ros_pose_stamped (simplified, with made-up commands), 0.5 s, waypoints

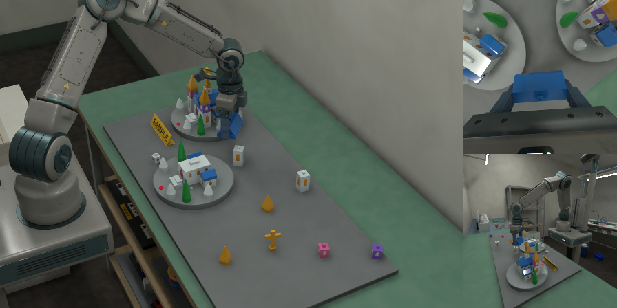R 594 110 946, 1 0 -100, 68 74 0, 79. Base. Camera -89 -1307 2052, 35 71 -61, 90 -44 0
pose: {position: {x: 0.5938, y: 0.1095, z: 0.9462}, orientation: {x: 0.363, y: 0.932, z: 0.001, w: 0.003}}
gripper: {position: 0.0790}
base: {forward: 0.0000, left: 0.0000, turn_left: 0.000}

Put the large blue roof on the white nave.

pose: {position: {x: 0.4945, y: 0.0663, z: 0.9606}, orientation: {x: 0.613, y: 0.790, z: 0.001, w: 0.001}}
gripper: {position: 0.0688}
